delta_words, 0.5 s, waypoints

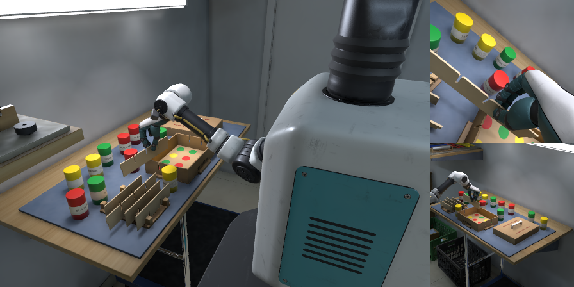R -221 476 880, -2 100 0, -92 -2 39, 0, tips 16 41 124, 23 55 125, 7 53 125, -10 42 57, -22 41 51. Base. Camera 603, 0 46 89, 100 -1 0

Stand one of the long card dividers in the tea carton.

R right 62 down 1 away 102 tipleft 1t501514495i499492497m499492496r499501499l500500500 B500500500
